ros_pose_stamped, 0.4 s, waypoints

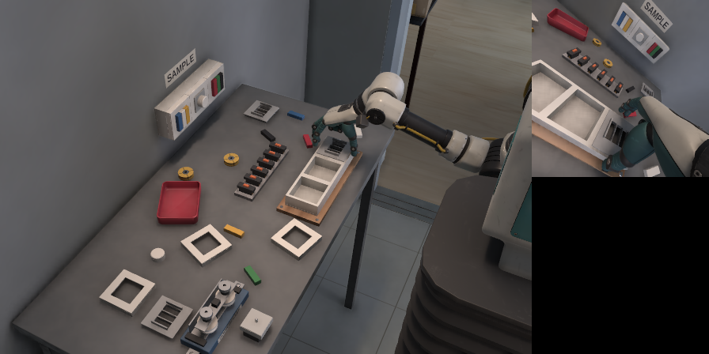R 465 -333 61, 0 0 -100, 100 0 0, 89, tips 15 -5 124, 24 99 125, 6 99 125, -10 40 65, -21 39 59. Base. Camera 89 791 1042, 33 -65 -68, -89 -46 0
pose: {position: {x: 0.4648, y: -0.3327, z: 0.0611}, orientation: {x: 0.707, y: 0.708, z: 0.001, w: 0.002}}
gripper: {position: 0.0893}
thumb: {thumb_x: 0.0146, thumb_y: -0.0051, thumb_z: 0.1244}
index: {index_x: 0.0240, index_y: 0.0989, index_z: 0.1252}
middle: {middle_x: 0.0061, middle_y: 0.0994, middle_z: 0.1252}
ring: {ring_x: -0.0097, ring_y: 0.0403, ring_z: 0.0651}
little: {little_x: -0.0212, little_y: 0.0391, little_z: 0.0587}
base: {forward: 0.0000, left: 0.0000, turn_left: 0.000}

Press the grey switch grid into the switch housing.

pose: {position: {x: 0.4639, y: -0.3383, z: 0.0689}, orientation: {x: 0.707, y: 0.707, z: 0.001, w: 0.002}}
gripper: {position: 0.0894}
thumb: {thumb_x: 0.0146, thumb_y: -0.0052, thumb_z: 0.1244}
index: {index_x: 0.0240, index_y: 0.0993, index_z: 0.1252}
middle: {middle_x: 0.0061, middle_y: 0.0999, middle_z: 0.1251}
ring: {ring_x: -0.0097, ring_y: 0.0404, ring_z: 0.0662}
little: {little_x: -0.0207, little_y: 0.0396, little_z: 0.0583}
